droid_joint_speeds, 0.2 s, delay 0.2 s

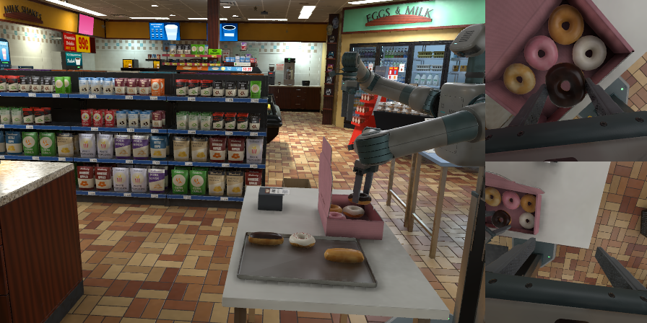R joints 108 64 -79 123 -68 108 -117, 447 -345 414, 0 0 -100, 0 -100 0, 128. L joints 77 15 -96 122 69 -87 69, 427 -28 116, 7 -5 -100, -63 -78 0, 79. Torso joints 776. Base. Camera 830 1578 630, 5 -97 -23, -100 -6 2

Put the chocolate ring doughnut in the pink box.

[0.00, 0.00, 0.00, 0.01, 0.00, 0.00, 0.00, 0.00, -0.20, -0.01, -0.23, -0.21, -0.29, 0.22, -0.08, 0.39, 0.003, 0.000, 0.000, 0.00]
